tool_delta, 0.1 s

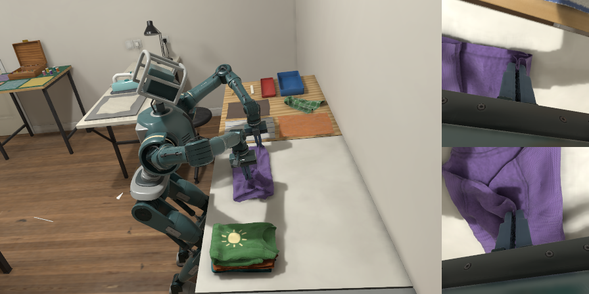R -8 904 1228, 12 99 -1, -99 12 6, 4. L 67 924 1516, 10 99 -1, 99 -10 -5, 3. Base. Camera 950, -7 51 86, 99 14 0

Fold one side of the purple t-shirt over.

R501509501497499500502 L501499500503500500502
